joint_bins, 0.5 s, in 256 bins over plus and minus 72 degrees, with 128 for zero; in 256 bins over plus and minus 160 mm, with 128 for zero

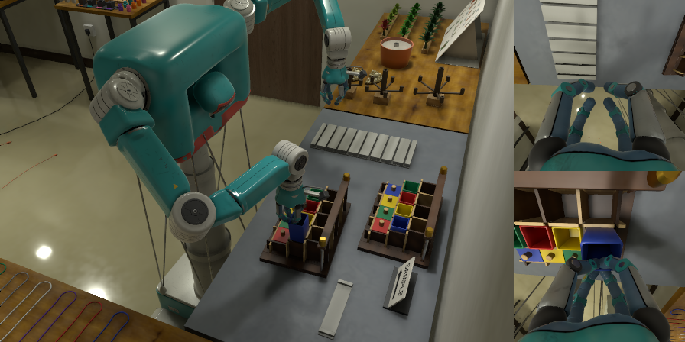R joints 49 30 -60 102 -123 95 19, 390 -104 133, 0 3 -100, -60 -80 -2, 1, tips 0 -6 121, 7 0 122, 0 8 122, -7 0 122. L joints 73 92 -91 129 -94 65 14, 326 379 229, -1 0 -100, 78 -63 -1, 23, tips 0 18 123, 18 0 123, 0 -18 123, -18 0 123. Torso joints 531. Base. Camera 784 -948 1045, -39 67 -62, 88 47 -5

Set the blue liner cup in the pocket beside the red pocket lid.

130 123 124 122 126 131 129 0 128 128 128 128 128 128 128 128 128 128 128 128 128 128 128 128 128 128 128 46 128 128 128 128 128 128 128 128 128 128 128 128 128 128 128 128
